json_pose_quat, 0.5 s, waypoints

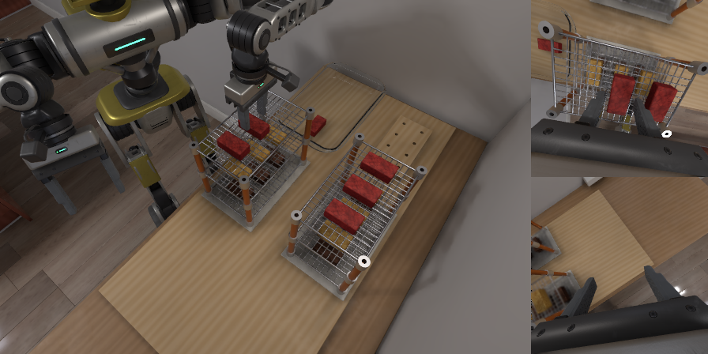R 421 -210 303, 51 -4 -86, -7 -100 1, 80. L 404 150 281, -1 -1 -100, 30 -95 0, 48. Base. Camera 840 -101 828, -44 28 -85, 56 83 -1
{"right": {"position": [0.421, -0.210, 0.303], "rotation": [0.013, 0.964, -0.032, 0.263], "gripper": 0.080}, "left": {"position": [0.404, 0.150, 0.281], "rotation": [0.003, 0.988, 0.152, -0.003], "gripper": 0.048}, "base": [0.000, 0.000, 0.000]}

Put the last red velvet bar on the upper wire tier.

{"right": {"position": [0.420, -0.210, 0.303], "rotation": [0.010, 0.965, -0.028, 0.259]}, "left": {"position": [0.391, 0.222, 0.309], "rotation": [0.003, 1.000, 0.001, -0.002], "gripper": 0.045}}
